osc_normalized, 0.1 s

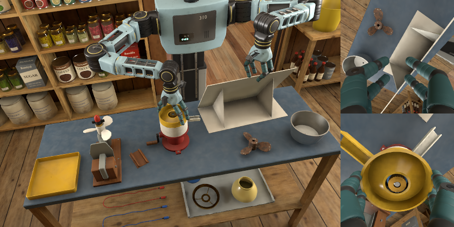R 405 -162 1004, 0 0 -100, 74 67 0, 112, tips 18 -67 130, 19 64 131, -19 65 131, -19 -67 131. L 387 202 1133, 0 -1 -100, -84 -55 0, 27, tips 19 22 131, 19 -21 131, -19 -21 131, -19 22 131. Base. Camera 1227 -234 1783, -73 5 -68, 14 99 -8

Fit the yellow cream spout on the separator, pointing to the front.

[-0.005, 0.002, 0.000, 0.000, 0.000, 0.000, -0.99, 0.000, -0.031, -0.006, 0.000, 0.050, -0.013, 0.000, 0.044, -0.013, 0.000, -0.050, -0.013, 0.029, 0.120, -0.013, -0.054, -0.020, 0.161, 0.37, 0.000, 0.000, 0.000, 0.000, 0.000, 0.000, 0.000, 0.000, 0.000, 0.000, 0.000, 0.000, 0.000, 0.000, 0.000]
